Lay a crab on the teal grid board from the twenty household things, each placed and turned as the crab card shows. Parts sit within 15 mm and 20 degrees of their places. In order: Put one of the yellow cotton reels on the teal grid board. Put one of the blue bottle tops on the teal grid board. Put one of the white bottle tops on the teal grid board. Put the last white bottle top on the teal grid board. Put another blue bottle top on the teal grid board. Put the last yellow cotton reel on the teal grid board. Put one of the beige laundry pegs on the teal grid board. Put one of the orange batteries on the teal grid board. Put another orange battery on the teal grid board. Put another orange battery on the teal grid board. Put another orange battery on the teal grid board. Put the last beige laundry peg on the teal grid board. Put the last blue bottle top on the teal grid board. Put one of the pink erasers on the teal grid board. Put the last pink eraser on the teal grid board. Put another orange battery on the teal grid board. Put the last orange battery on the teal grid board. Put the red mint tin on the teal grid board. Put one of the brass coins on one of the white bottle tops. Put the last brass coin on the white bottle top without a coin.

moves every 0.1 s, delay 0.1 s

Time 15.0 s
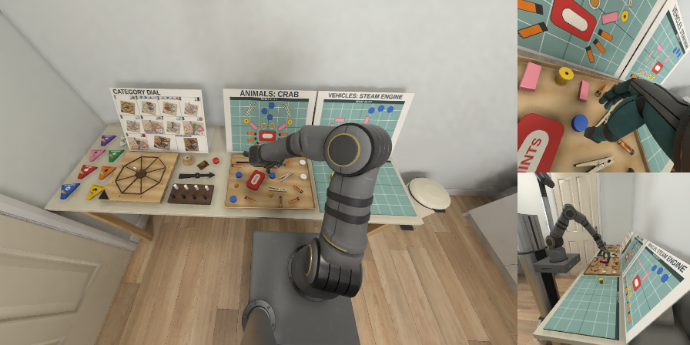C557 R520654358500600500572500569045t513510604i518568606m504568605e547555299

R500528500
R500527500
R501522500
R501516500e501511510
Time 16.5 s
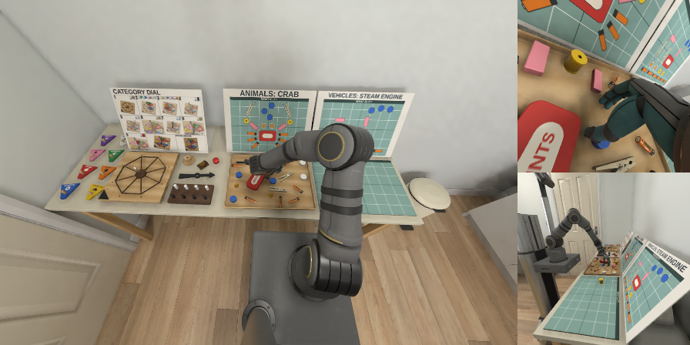C557 R520666358500600500572500569045t513510604i518568606m504568605e546562306

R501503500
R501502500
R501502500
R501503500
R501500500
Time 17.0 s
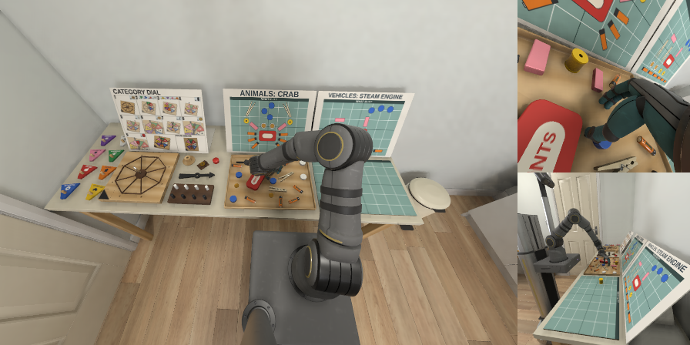C557 R520667358500600501572500569045t513510604i518568606m504568605e546563307

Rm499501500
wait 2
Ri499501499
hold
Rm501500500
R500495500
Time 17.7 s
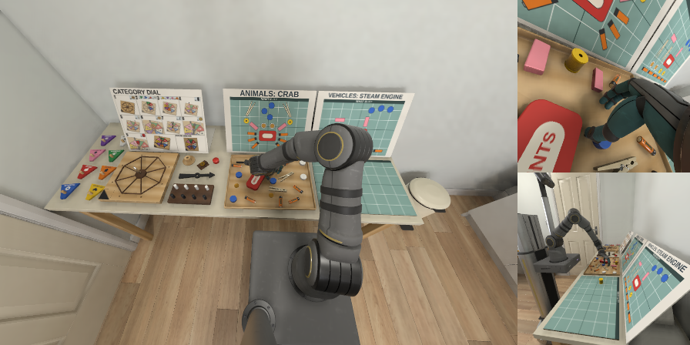C557 R520667358500600500572500570045t513510604i517568605m503568605e546563306

R500489500i501500501
R500479499500498500500
R501470496500496500500
R501468491500491500500
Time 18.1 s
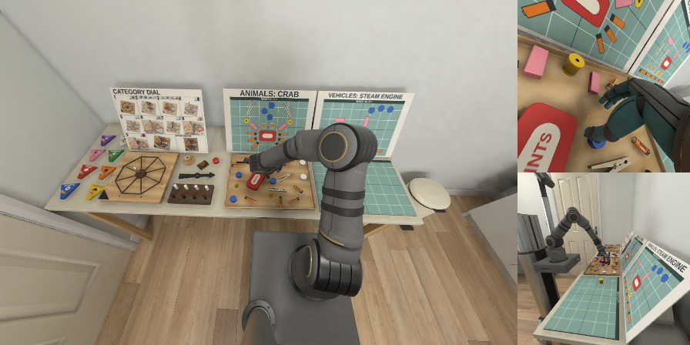C557 R520663358500600500571500570046t513510604i518569606m504568605e546561304

R501473484500484500500
R502484482499482500500
R502493483499483500500
R501499489499489500500
